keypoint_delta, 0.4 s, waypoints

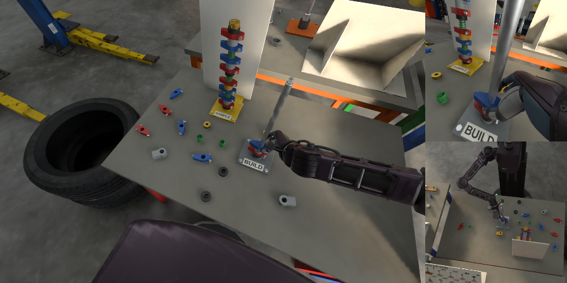R 171 527 308, -45 87 21, 42 -1 91, 20, tips 15 17 105, 16 61 106, 6 38 53, -9 36 47, -18 35 43. Base. Head 24 59. Camera 1334, 0 85 52, 100 0 0

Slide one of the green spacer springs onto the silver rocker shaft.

R530460480496500491504500509t498493500i498508500m500498508r500498504l501498506 B500500500
